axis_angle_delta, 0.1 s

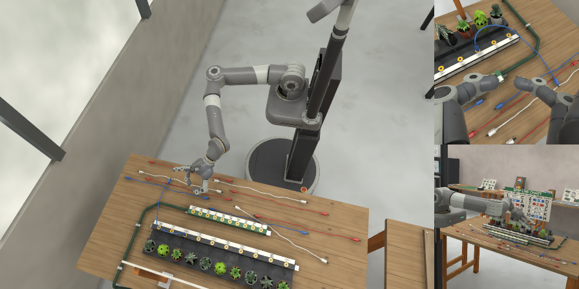R 465 583 225, 45 58 -68, 79 -61 0, 22, tips 0 -24 158, 30 125 157, 0 21 160, -30 124 157. Base. Camera 97 1033 1547, 19 -47 -86, -97 -23 -9

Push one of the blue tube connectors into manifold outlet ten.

position: 0.4 0.0 -0.2; rotation: -0.04 1.00 0.06 0.3; gripper: 2.2; thumb: 0.0 0.0 0.0; index: 0.0 0.0 0.0; middle: 0.0 -0.1 -0.1; ring: 0.0 0.0 0.0
base: 3.8 0.0 0.0
